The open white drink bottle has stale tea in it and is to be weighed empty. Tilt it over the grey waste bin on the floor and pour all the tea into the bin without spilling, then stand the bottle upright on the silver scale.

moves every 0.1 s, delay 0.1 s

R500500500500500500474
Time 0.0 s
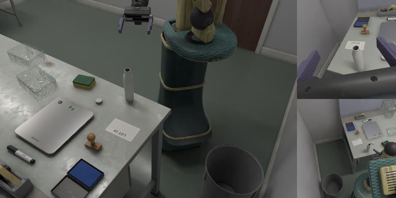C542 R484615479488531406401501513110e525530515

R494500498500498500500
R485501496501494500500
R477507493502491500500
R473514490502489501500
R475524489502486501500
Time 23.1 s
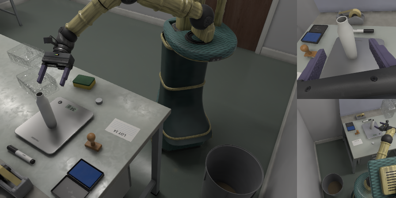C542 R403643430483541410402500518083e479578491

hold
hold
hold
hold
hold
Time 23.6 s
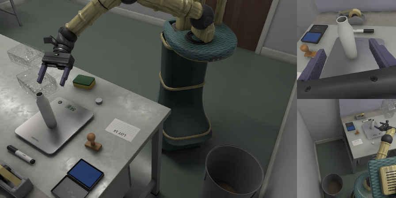C542 R403643430483541410402500518083e479578491

hold
hold
hold
hold
hold
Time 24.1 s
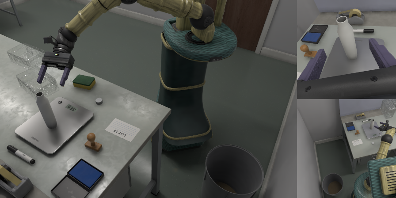C542 R403643430483541410402500518083e479578491

done
